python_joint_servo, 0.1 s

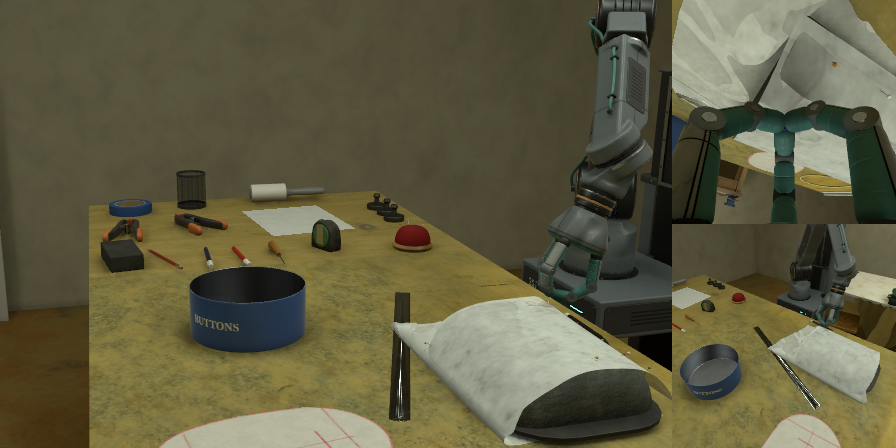R joints -57 23 113 -46 41 -16, 399 363 95, 40 0 -91, -1 100 0, 0, tips 0 -7 133, 7 4 133, -7 4 132. Torso joints 414. Camera 1079 1446 524, -28 -93 -25, -96 28 1
arm.servo_j([-0.990, 0.403, 1.972, -0.805, 0.718, -0.288])
arm.gripper.move(0.000)
arm.move_thumb(0.000, -0.007, 0.133)
arm.move_index(0.007, 0.004, 0.133)
arm.move_middle(-0.007, 0.004, 0.132)
torso.move(0.414)

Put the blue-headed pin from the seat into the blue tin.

arm.servo_j([-1.002, 0.353, 1.980, -0.787, 0.765, -0.328])
arm.move_thumb(0.000, -0.004, 0.131)
arm.move_index(0.003, 0.002, 0.130)
arm.move_middle(-0.003, 0.002, 0.130)
